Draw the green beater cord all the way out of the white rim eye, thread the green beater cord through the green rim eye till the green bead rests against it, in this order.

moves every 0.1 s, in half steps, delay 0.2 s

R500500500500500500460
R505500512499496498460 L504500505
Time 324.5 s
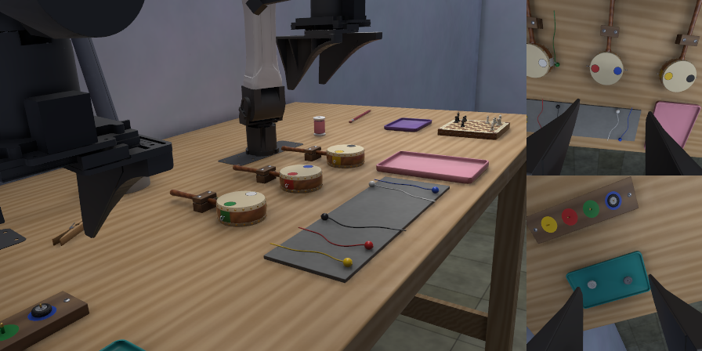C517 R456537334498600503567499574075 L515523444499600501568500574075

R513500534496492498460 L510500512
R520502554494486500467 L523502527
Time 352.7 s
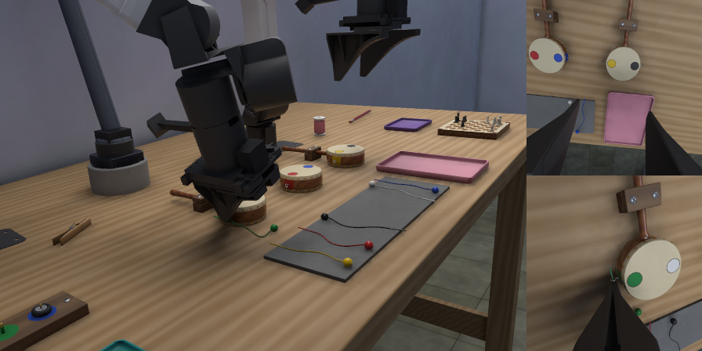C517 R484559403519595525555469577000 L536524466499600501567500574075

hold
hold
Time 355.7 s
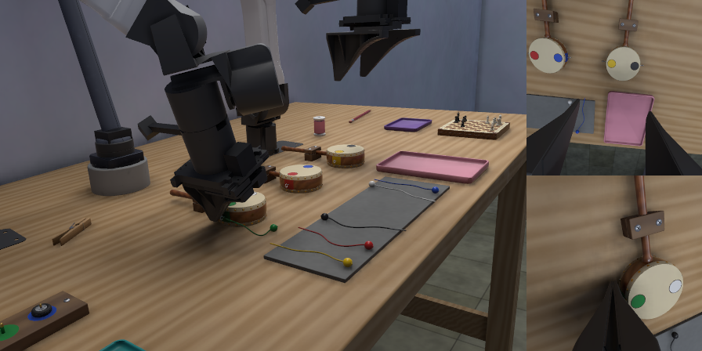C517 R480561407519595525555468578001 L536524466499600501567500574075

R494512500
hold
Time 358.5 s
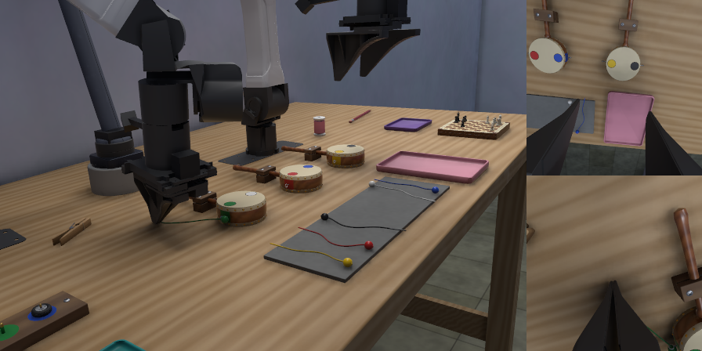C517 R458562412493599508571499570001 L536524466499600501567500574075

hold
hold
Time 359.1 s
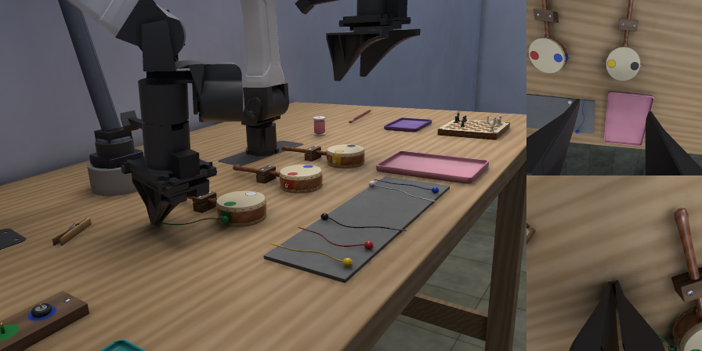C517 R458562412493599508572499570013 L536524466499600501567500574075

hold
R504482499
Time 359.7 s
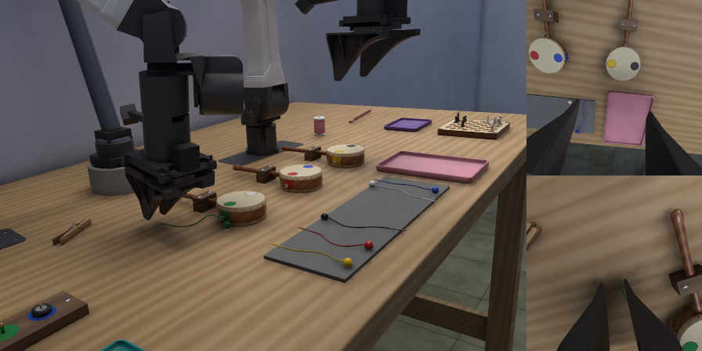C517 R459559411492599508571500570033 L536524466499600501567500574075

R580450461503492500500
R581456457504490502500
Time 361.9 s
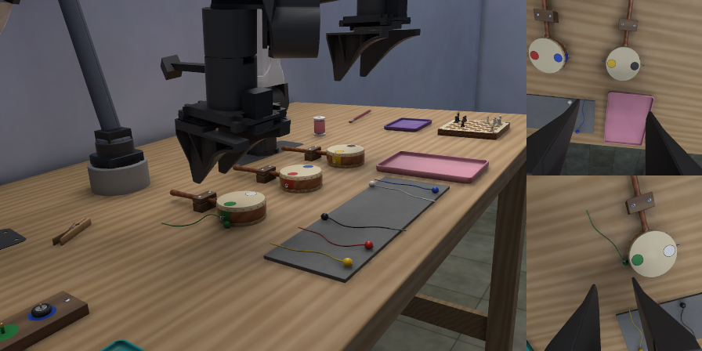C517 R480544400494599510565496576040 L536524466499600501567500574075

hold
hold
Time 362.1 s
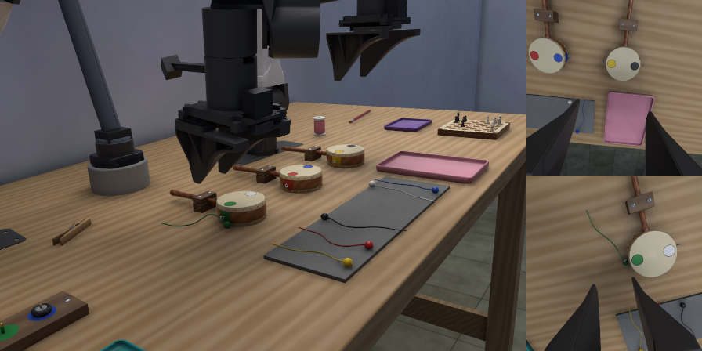C517 R480544400494599510565496576040 L536524466499600501567500574075

hold
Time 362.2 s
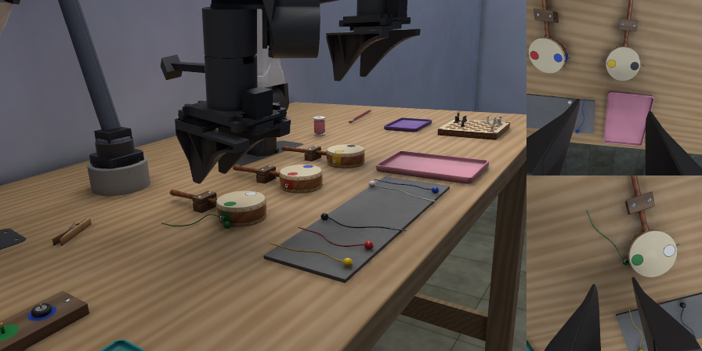C517 R480544400494599510565496576040 L536524466499600501567500574075

hold
hold
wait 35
done
